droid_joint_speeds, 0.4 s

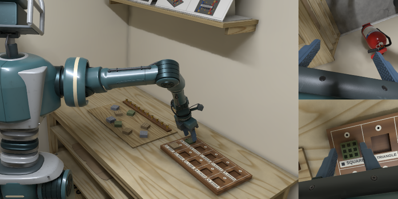R joints 42 109 -88 94 -104 31 62, 236 -698 936, 20 -35 -92, -86 -50 0, 48. L joints 157 37 -113 101 -36 102 -121, 316 156 1373, 0 0 -100, 0 100 0, 110. Torso joints 490. Base. Camera -1032 -379 1688, 91 -8 -41, -7 -100 5

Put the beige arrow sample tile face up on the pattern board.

[0.00, 0.11, 0.23, 0.52, -0.22, 0.28, 0.20, 0.54, 0.00, 0.00, 0.00, 0.00, 0.00, 0.00, 0.00, 0.00, 0.000, 0.000, 0.000, 0.000]
